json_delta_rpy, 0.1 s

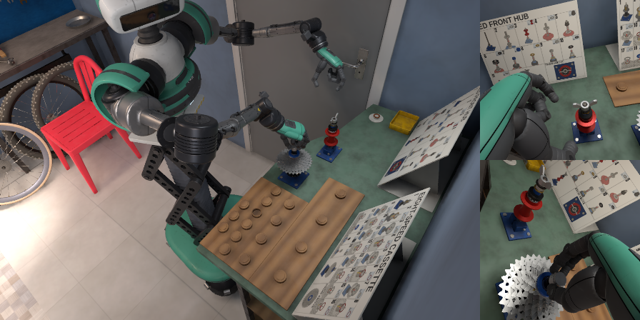R 443 -2 172, 2 1 -100, 95 32 2, 15, tips 16 33 124, 24 60 125, 7 64 125, -10 43 56, -22 42 51. L 525 215 272, -8 -42 -90, -98 19 -1, 40, tips 15 -9 117, 15 -85 118, 6 -43 75, -9 -40 66, -21 -39 60. Base. Camera 567 -793 995, -26 62 -74, 95 28 -10

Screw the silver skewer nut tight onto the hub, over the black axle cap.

{"right": {"position": {"x": 0.5, "y": 0.2, "z": 0.0}, "rotation": {"roll": 0.0, "pitch": -0.1, "yaw": -11.4}, "grip": 0.00, "thumb": {"thumb_x": -0.1, "thumb_y": 1.1, "thumb_z": -0.3}}}
